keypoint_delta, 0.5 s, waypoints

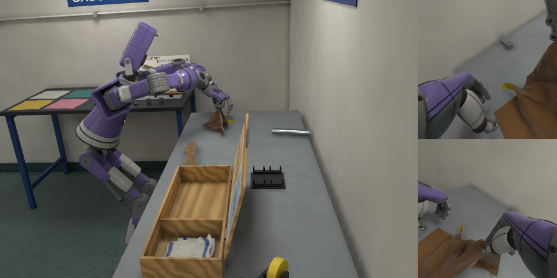R 15 632 2038, -1 98 18, 100 0 4, 0, tips 14 43 126, 16 54 126, 7 45 63, -10 43 56. L 43 694 2209, -1 100 -7, -99 0 11, 44, tips 15 -17 124, 21 -76 126, 4 -77 125, -12 -77 122. Base. Camera 1628, -2 37 93, 100 6 0

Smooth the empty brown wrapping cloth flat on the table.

R500500500500500500500500500t505535483i507465481m500499501r500500500 L501519489505500507496500508t500500500i500500500m500500500r500501500 B500500500
